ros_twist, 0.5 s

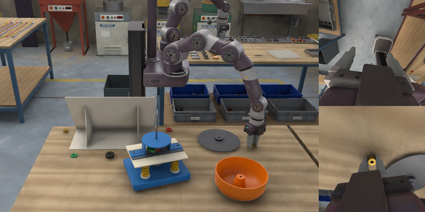R 434 -446 18, 0 0 -100, -93 -38 0, 24. L 400 301 333, 0 0 -100, 0 -100 0, 94. Base. Camera -105 -1801 914, 5 89 -45, 100 -4 2

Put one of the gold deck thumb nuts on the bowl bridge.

right_twist: {linear: {x: -0.112, y: -0.046, z: 0.121}, angular: {x: 0.00, y: -0.01, z: 0.38}}
right_gripper: {position: 0.000}
left_twist: {linear: {x: 0.000, y: 0.000, z: 0.000}, angular: {x: 0.00, y: 0.00, z: 0.00}}
left_gripper: {position: 0.094}
cmd_vel: {linear: {x: 0.000, y: 0.000}, angular: {z: 0.000}}
